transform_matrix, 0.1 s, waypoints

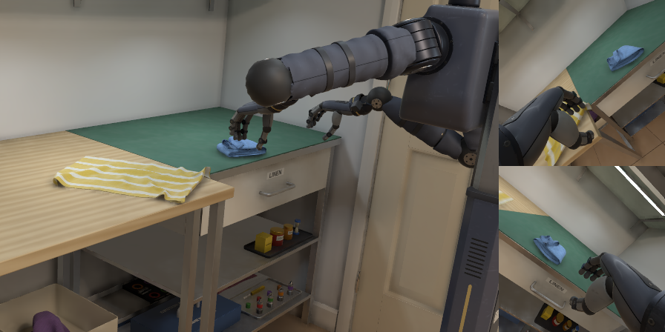R 500 -192 902, 43 4 -90, 90 7 43, 47, tips 15 15 125, 21 78 125, 4 78 125, -13 78 122, -28 80 109. L 482 187 929, 17 -2 -98, -97 14 -17, 48, tips 15 -15 124, 21 -79 126, 4 -79 125, -12 -79 122, -28 -81 109. Base. Camera -462 1517 1336, 55 -78 -28, -80 -60 9
right matrix: -0.080 0.899 0.430 0.500 0.997 0.071 0.037 -0.192 0.002 0.432 -0.902 0.902; gripper: 0.047; thumb: 0.015 0.015 0.125; index: 0.021 0.078 0.125; middle: 0.004 0.078 0.125; ring: -0.013 0.078 0.122; little: -0.028 0.080 0.109
left matrix: -0.142 -0.975 0.171 0.482 -0.990 0.140 -0.023 0.187 -0.001 -0.173 -0.985 0.929; gripper: 0.048; thumb: 0.015 -0.015 0.124; index: 0.021 -0.079 0.126; middle: 0.004 -0.079 0.125; ring: -0.012 -0.079 0.122; little: -0.028 -0.081 0.109
base: 0.000 0.000 0.000

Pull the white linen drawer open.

right matrix: -0.066 0.809 0.583 0.502 0.998 0.043 0.054 -0.222 0.019 0.586 -0.810 0.814; gripper: 0.038; thumb: 0.015 0.019 0.124; index: 0.021 0.075 0.125; middle: 0.004 0.074 0.125; ring: -0.013 0.076 0.122; little: -0.028 0.078 0.109
left matrix: -0.144 -0.975 0.169 0.482 -0.990 0.142 -0.024 0.186 -0.001 -0.171 -0.985 0.930; middle: 0.004 -0.080 0.125; little: -0.027 -0.080 0.109
base: -0.001 0.000 0.001
